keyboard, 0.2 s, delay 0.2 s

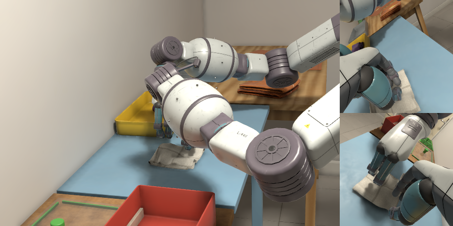R -41 576 1498, 0 100 1, -25 1 -97, 26, tips 21 35 153, 30 81 154, 6 81 155. L 16 592 1406, 0 100 -1, -29 -1 -96, 8, tips 23 -51 148, 30 -75 151, 6 -83 152. Base. Camera 645, -2 33 94, 100 6 0

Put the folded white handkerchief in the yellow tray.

L> z26 middle 0 1 0
